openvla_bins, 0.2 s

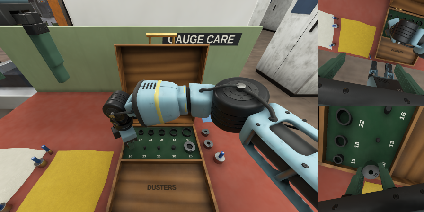R -124 154 497, 0 75 66, 49 58 -65, 32. L -231 -56 205, 0 75 66, 100 0 0, 110. Base. Head 0 41. Camera 517, 0 -75 -66

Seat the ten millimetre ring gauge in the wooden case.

128 130 130 128 128 128 1 128 128 128 128 128 128 255 128 128 128 128 128
